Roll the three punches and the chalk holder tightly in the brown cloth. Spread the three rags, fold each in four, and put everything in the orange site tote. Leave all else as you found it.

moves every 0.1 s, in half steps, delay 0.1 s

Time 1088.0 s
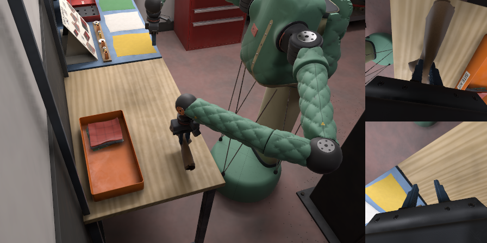C546 R472742629500600500504500400040e507687750 L512762469500600500404500472016e621695405

L468476493
L467476495e458494508
L467476495500498500500e462494506
L468476493e459498509
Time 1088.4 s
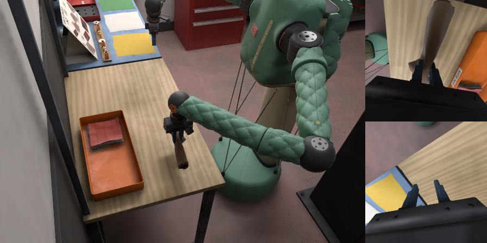C546 R472741629500600500504500400040e507687750 L504758468500600500404500472016e615694405

L468476493e464500508
L467478492e459496509
L466484493
L466488493
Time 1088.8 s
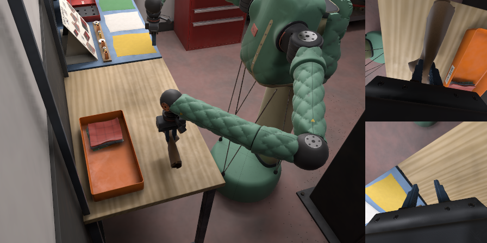C546 R472742629500600500504500400040e507687750 L497755466500600500404500471016e610693407

L464492492499500501500
L464492492
L464494492
L464492492
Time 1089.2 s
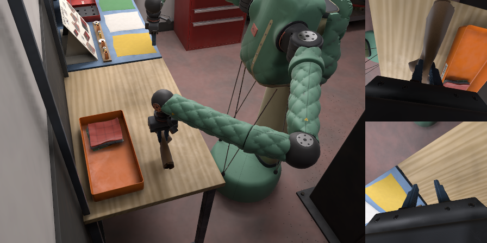C546 R472742629500600500504500400040e507687750 L489754464500600500404500471016e604693408

L464492492
L463492494
L464494492
L467494492
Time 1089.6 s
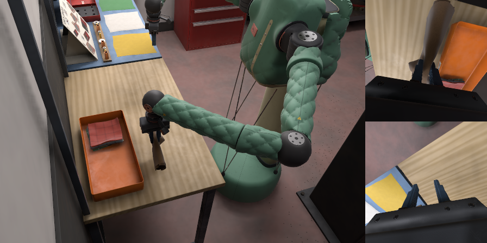C546 R472742629500600500504500400040e508687750 L481754462500600500404500471016e598694410

L480494495
hold
hold
hold
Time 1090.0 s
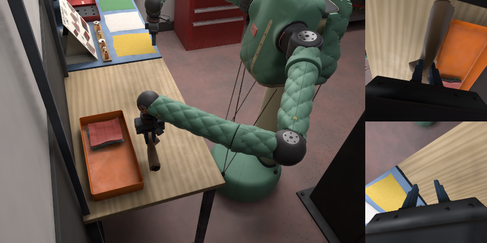C546 R472742629500600500504500400040e508687750 L477754461500600500404500471016e594694411

hold
L501494501
hold
L494494500e481496507
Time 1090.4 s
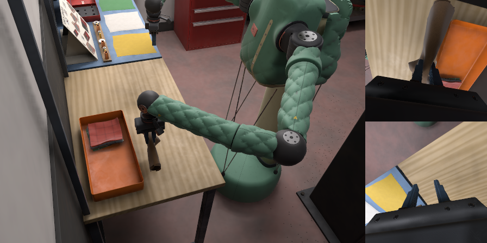C546 R472742629500600500504500400040e508687750 L477754461500600500404499471016e594694411

L480494495
L467492492
L463494491
L464494492500498500500
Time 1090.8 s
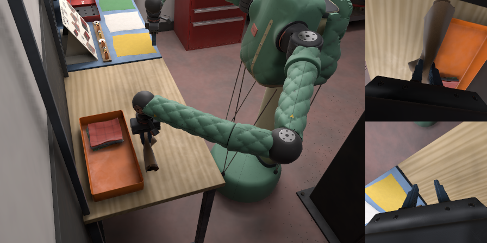C546 R472742629500600500504500400040e508687750 L472753460500600500404500471016e591694412

L466492493
L466492493
L466492491
L464494492
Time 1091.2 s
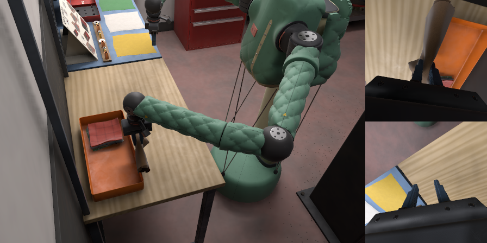C546 R472742629500600500504500400040e508687750 L464753458500600500404500470016e585694415

L466494491
L463494491e456498522
L464494492
L466494491
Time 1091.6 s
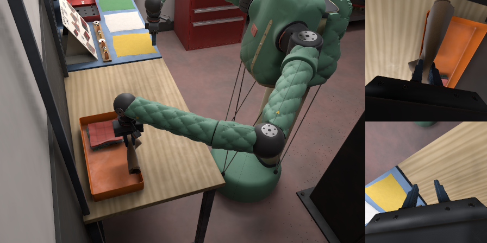C546 R472742629500600500504500400040e508687750 L456753456500600500404500470016e579694418

L466498491
L466500491
L466502491
L466502491
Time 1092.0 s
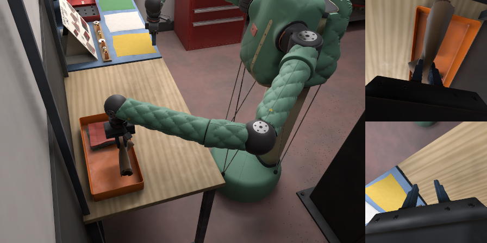C546 R472742629500600500504500400040e508687750 L448754455500600500404500471016e572694421

L464502489
L466502491
L467502489e454504531
L466504491e452500532
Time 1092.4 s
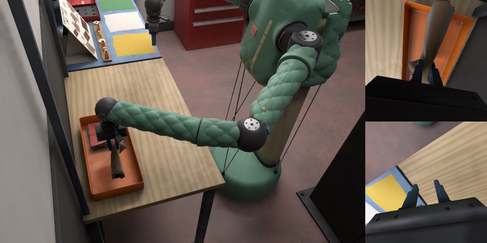C546 R472742629500600500504500400040e508687750 L441756452500600500404500470016e566695425

L466502491e454506534
L466504491e451514537
L468506490e451512537
L474516490e459510533
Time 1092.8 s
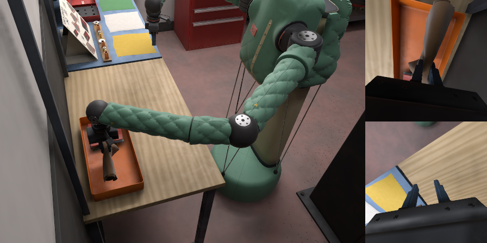C546 R472742629500600500504500400040e508687750 L433758450500600500404500470016e560695429

L480522493e461516532
L484524494
L487526496
L491520495
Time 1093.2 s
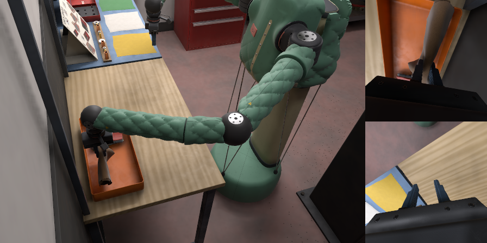C546 R472742629500600500504500400040e508687750 L428763449500600500404500470016e555697433

L496512496
L499502499
hold
hold
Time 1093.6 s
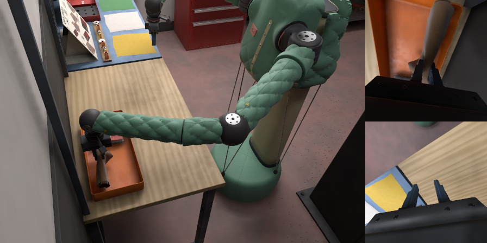C546 R472742629500600500504500400040e508687751 L427767448500600500404500470016e554699435

hold
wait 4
L504494498
hold
hold
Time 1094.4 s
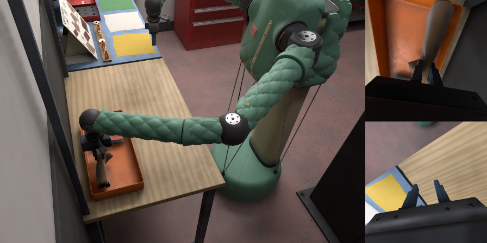C546 R472742629500600500504500400040e508687751 L427767448500600500404500470016e554699435

hold
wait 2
L501496499
L500500497
L497504497
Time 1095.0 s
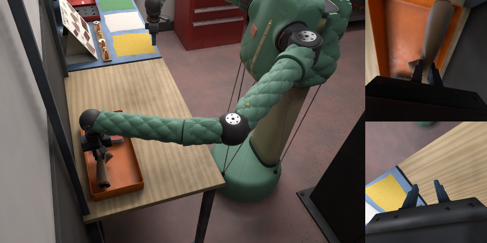C546 R472742629500600500504500400040e508687751 L427767448500600500404500470016e554699435

L494510497
L493514496
L491514495
L493514493
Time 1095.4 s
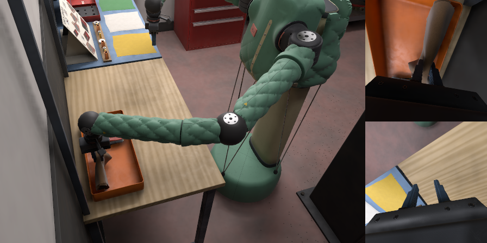C546 R472742629500600500504500400040e508687750 L425770448500600500404500471016e552701437

L496514496
L500516500
L503516500500500503500
L507516501
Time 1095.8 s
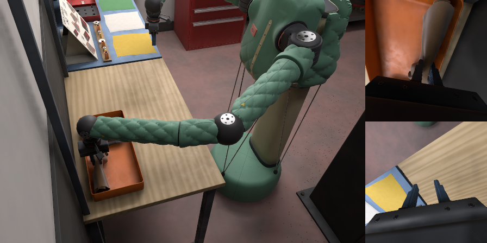C546 R472742629500600500504500400040e508687751 L423774447500600500404500470016e550703438

L510516501
L513514504
L516510503e491510510
L520504505e499504504
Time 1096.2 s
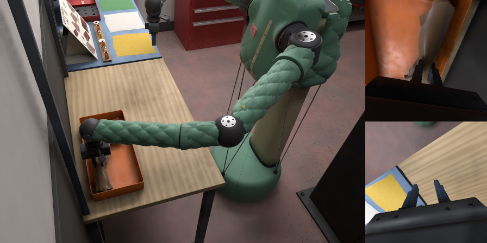C546 R472742629500600500504500400040e508687751 L425778447499600500404499470016e552705437

L524500506
L527500506
L524500506501500499500
L524500506
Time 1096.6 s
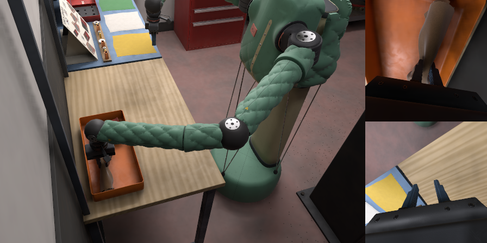C546 R472742629500600500504500400040e508687751 L429780449499600500404499470016e555705434

L524500506500500497500
L526500507501500496500
L525498509
L526498507
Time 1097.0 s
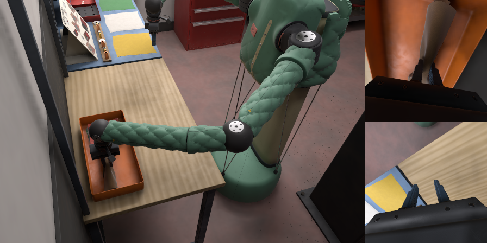C546 R472742629500600500504500400040e508687750 L433781450501600500404501470016e558706432

L527496508500500497500
L527498506501500496500
L525498509
L523498507503500497500
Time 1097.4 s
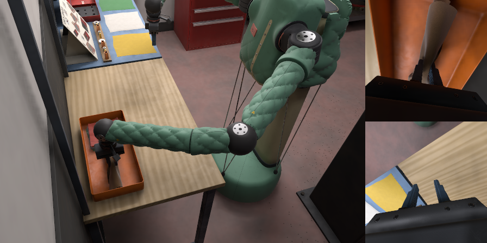C546 R472742629500600500504500400040e508687750 L438782452503600501405503470016e562707430

L523496507e490502505
L519496503500500497500
hold
L506496503
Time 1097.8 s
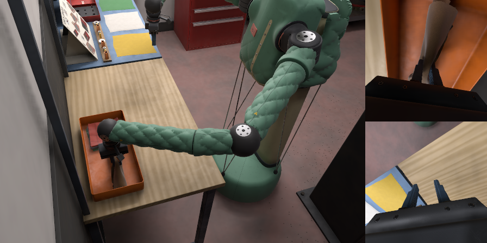C546 R472742629500600500504500400040e508687750 L442782453505600501405505470016e564706428

hold
hold
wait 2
L504494498
L506494500501500499500
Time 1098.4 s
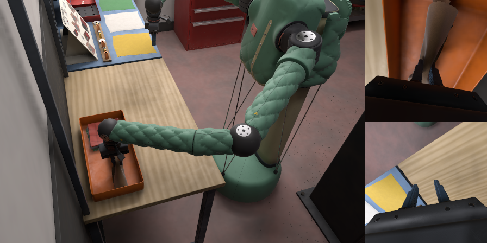C546 R472742629500600500504500400040e508687750 L443783453505600501405505470016e564706428

L509496502503500497500
L512498505503500494500
L514498505503500494500
L514496505503500494500
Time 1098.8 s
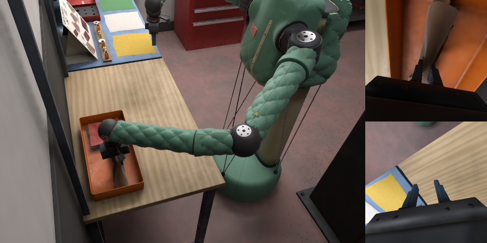C546 R472742629500600500504500400040e508687750 L444783454507600502405508471016e564706428

L516496503502500491500
L516498503502500491500
L514500502502500491500
L514500502502500491500
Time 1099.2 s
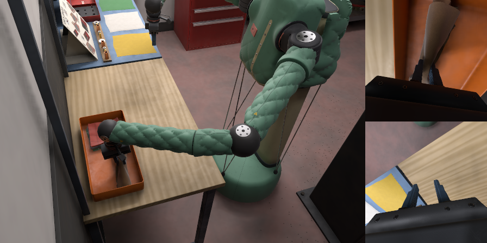C546 R472742629500600500504500400040e508687750 L447783455513599504405513471016e564707429

L513498504504500493500
L511500502503500494500
hold
hold
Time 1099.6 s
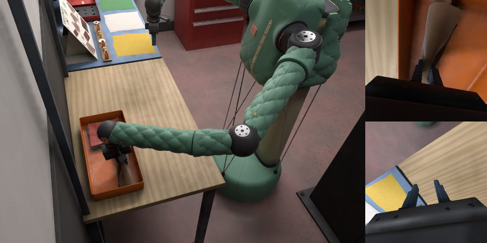C546 R472742629500600500504500400040e508687750 L449784455518598506406519471016e563707429

hold
hold
hold
hold
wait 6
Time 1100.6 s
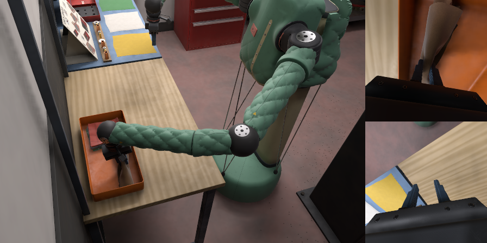C546 R472742629500600500504500400040e508687750 L449784455518598506406519471016e563707429

hold
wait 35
L503496500501500499500
L501498499501500496500
L499498499504500493500
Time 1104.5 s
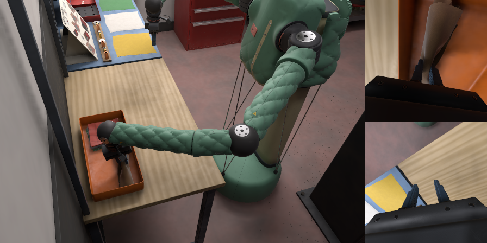C546 R472742629500600500504500400040e508687750 L449784455518598506406519471016e563707429

L496498499504500490500
L494498497504498487500
L494498497504498487500
L494500497504500487500
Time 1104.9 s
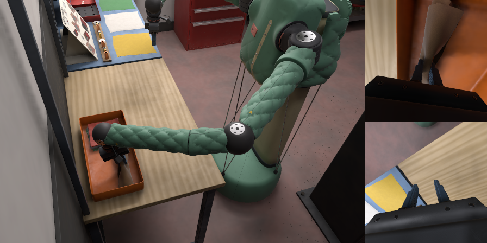C546 R472742629500600500504500400040e508687750 L448784455525596509408527471016e558708433

L494502497504502490500
L494502497504500490500
L494502497504500490500
L496504496502500491500
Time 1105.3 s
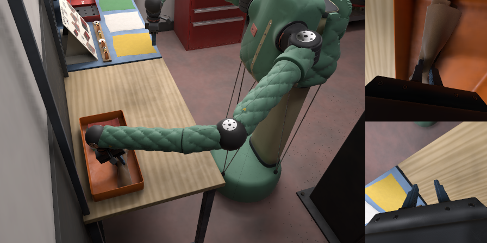C546 R472742629500600500504500400040e508687750 L446784454534593511411536472016e553709438

L494504497502500491500
L496504496502500491500
L496506496502500491500
L496506496502500491500
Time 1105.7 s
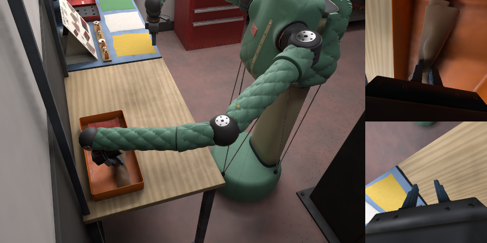C546 R472742629500600500504500400040e508687750 L444785454541590513414543473015e547710443

L497504497e465506539
L500502497501500499500e473504530
L506496500e483510519
L507498501500500503500
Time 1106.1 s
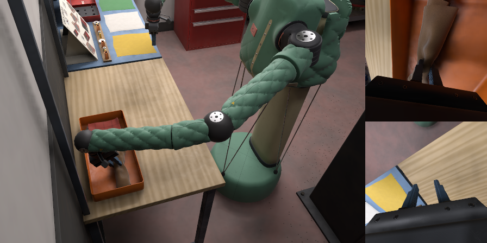C546 R472742629500600500504500400040e508687750 L443785453545588515416548474015e543710447

hold
hold
hold
hold
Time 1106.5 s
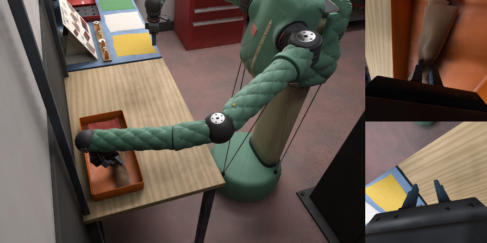C546 R472742629500600500504500400040e508687750 L443785454545588515416547474015e544710446

hold
hold
hold
hold
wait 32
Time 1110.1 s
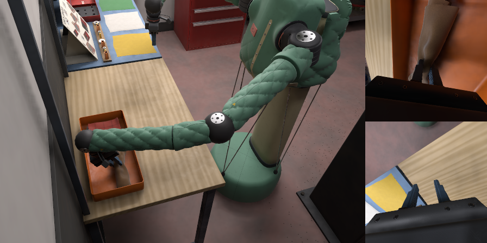C546 R472742629500600500504500400040e508687750 L443785454545588515416547474015e544710446

hold
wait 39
L503494500500500500500
hold
hold
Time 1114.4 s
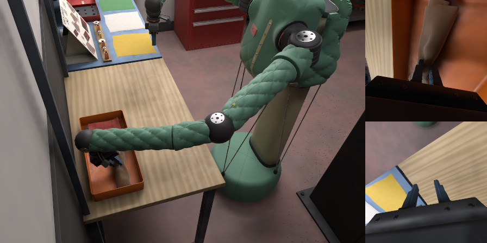C546 R472742629500600500504500400040e508687750 L443785454545588515416547474015e544710446

hold
L504494501
hold
hold
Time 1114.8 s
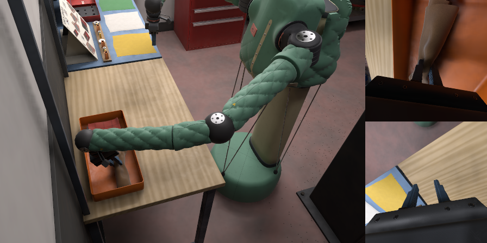C546 R472742629500600500504500400040e508687750 L444785454545588515416547474015e544710446

hold
L503494500
hold
hold
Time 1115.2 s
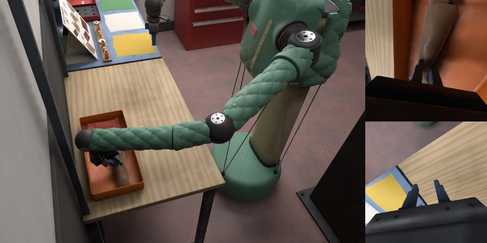C546 R472742629500600500504500400040e508687750 L443784454545588515416547474015e545710445

hold
L504496498500500500529
L504498498
hold
hold
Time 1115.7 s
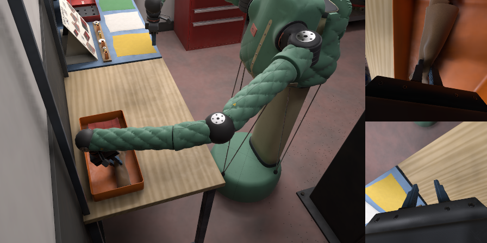C546 R472742629500600500504500400040e508687750 L444785454545588515416547473015e545710445

hold
hold
hold
hold
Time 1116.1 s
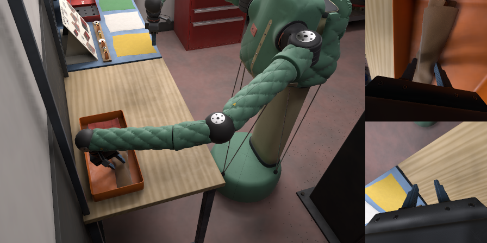C546 R472742629500600500504500400040e508687750 L444784454545588515416547474044e545710445

L501502499500500503500
L497502495499500504500
L494496492498500509500
L488484492498502511500
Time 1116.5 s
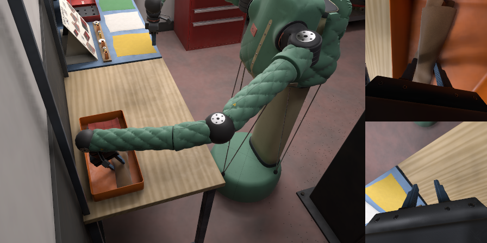C546 R472742629500600500504500400040e508687750 L443785453543589514415545473044e545710445

L488476492495502514500
L490472496494500516500
L494472495494500516500
L496470496495500517500
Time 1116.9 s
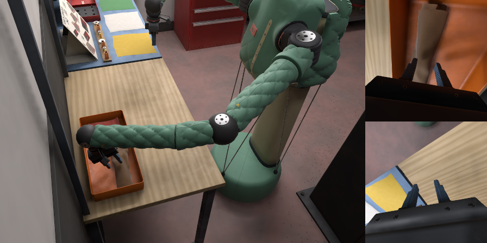C546 R472742629500600500504500400040e508687750 L440781452534593510411536472044e547708442

L497468497495500517500
L501468499497500516500
L506470500498500514500
L508470500498500511500e508488491
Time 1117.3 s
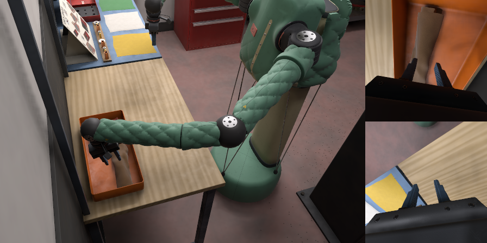C546 R472742629500600500504500400040e508687750 L439775452523597507407524472044e552705437

L511470499496500510500
L513470501496500510500
L514472499498500511500
L513470501498500511500
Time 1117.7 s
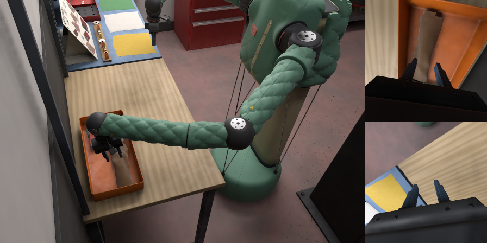C546 R472742629500600500504500400040e508687750 L441769452515599505406516471044e558702432

L514470499496500510500
L513470501496500510500
L511472499498500509500
L510474501499500507500
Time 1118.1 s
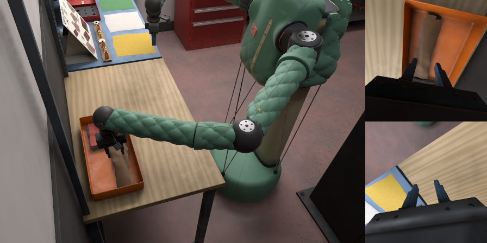C546 R472742629500600500504500400040e508687750 L443764452508600502405508471044e564699427

L508482500500500506500
L506490500499500504500
hold
L504496501
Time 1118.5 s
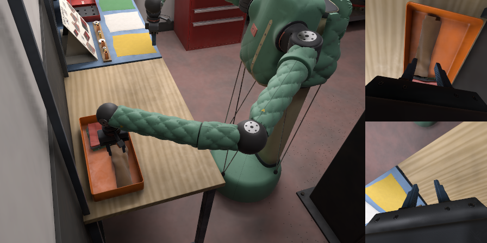C546 R472742629500600500504500400040e508687750 L444761452504600501404504471044e567698425

hold
L503496500
L503496500
L509494502
L517488505501498501500
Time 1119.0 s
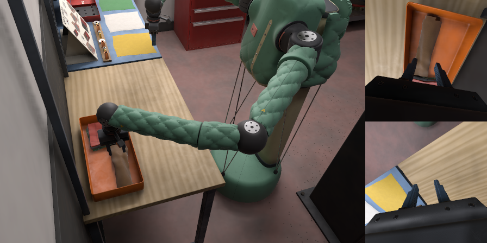C546 R472742629500600500504500400040e508687750 L444761452504600501404504471044e567698425

L534478509500494503500e514494491
L550468516499492504500e527486482
L563460519499490504500
L569456522500490503500
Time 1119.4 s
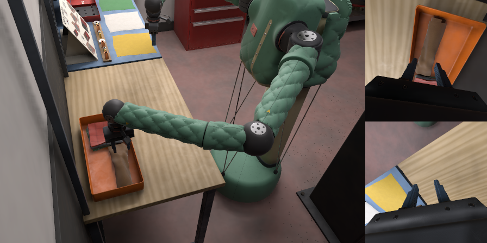C546 R472742629500600500504500400040e508687750 L450757454502600501405502467044e573696421

L571460523500490503500
L572468524499490501500
L575478524500490500500
L576482523501490499500e539498484
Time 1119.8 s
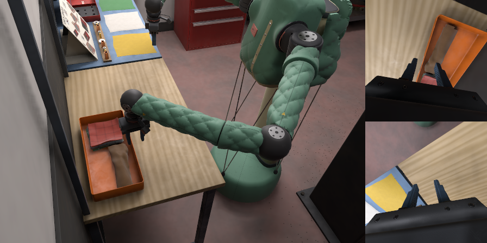C546 R472742629500600500504500400040e508687750 L465749459499600500408499461044e585694415

L579486523501488499500e542496484
L578484524500488500500e540496485
L581486527500488500500e543498485
L579486525501490499500e542498486
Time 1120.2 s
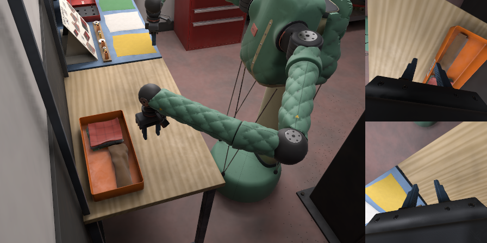C546 R472742629500600500504500400040e508687750 L481747464499600500412499453044e596692410

L579486525501490499500
L579486525501490499500
L581486524501488499500
L582486525501488499500
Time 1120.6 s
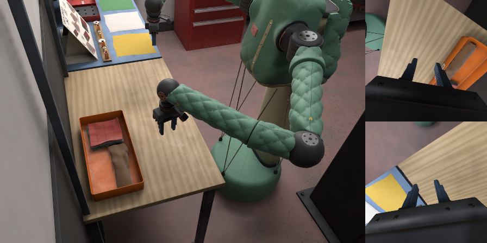C546 R472742629500600500504500400040e508687750 L497744469499600500415499447044e608691407

L575488524500490500500
L566488522500492500500
L548490516501494499500e520492496
L530494511501496499500
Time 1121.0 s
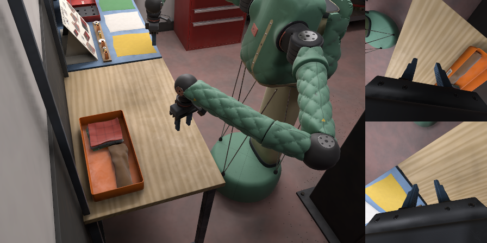C546 R472741629500600500504500400040e508687750 L512742474499600500420499440044e618691405

L513496504
hold
hold
hold
